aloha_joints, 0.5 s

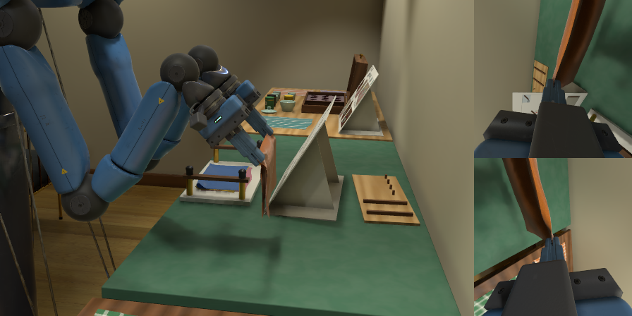R joints -11 14 136 -6 -106 -85, 543 -146 1048, 69 3 -73, 72 4 69, 2. L joints -24 15 133 -19 -107 -76, 533 89 1049, 69 3 -72, -72 -3 -69, 2. Torso joints 635. Base. Camera 684 -1232 1338, -16 95 -26, 99 17 2
[-0.422, 0.267, 2.328, -0.333, -1.873, -1.323, 0.02, -0.201, 0.242, 2.369, -0.110, -1.856, -1.492, 0.02, 0.635, 0.000, 0.000, 0.000]

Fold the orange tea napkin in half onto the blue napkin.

[-0.421, 0.268, 2.327, -0.333, -1.872, -1.322, 0.01, -0.202, 0.236, 2.370, -0.113, -1.843, -1.493, 0.01, 0.635, 0.000, 0.000, 0.000]
